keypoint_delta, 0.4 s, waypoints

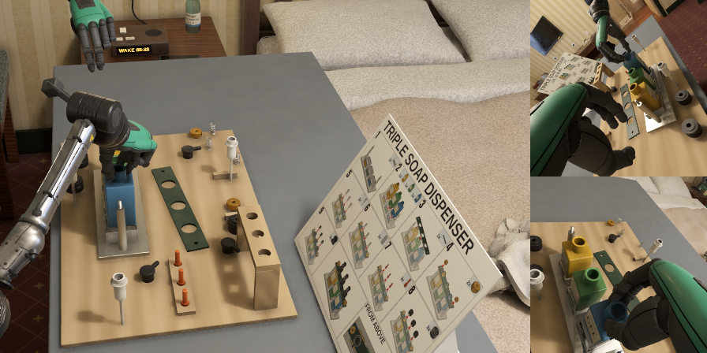R -225 747 1096, -21 97 14, 53 0 85, 19, tips 14 29 124, 23 62 125, 6 65 125, -10 43 56, -22 42 51. L -322 700 1414, 18 96 -23, -36 28 89, 31, tips 15 -23 124, 24 -70 125, 6 -70 125, -10 -40 66, -22 -39 59. Base. Camera 902, 2 56 82, 100 -4 0

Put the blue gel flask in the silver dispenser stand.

R496509500513501510498501486t501515496i499493498m500492497r500500500l501499500 L500500500498501504502499496t500500500i500500500m500500500r500500500l500500500 B500500500
